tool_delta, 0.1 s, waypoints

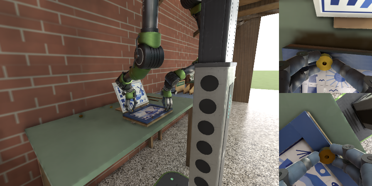R 191 310 894, 0 100 -2, 32 -1 -95, 14, tips 0 -16 144, 12 15 145, -12 16 145. L -71 310 884, -1 100 -1, 67 2 75, 14, tips 0 17 143, 12 -15 145, -12 -14 145. Base. Camera 358, -1 21 98, 100 3 0

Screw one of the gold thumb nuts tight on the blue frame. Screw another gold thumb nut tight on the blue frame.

R501500499501501592486t500526486i500481492m500480491 L500500499499501592486t500473485i500522490m500521491 B500500500
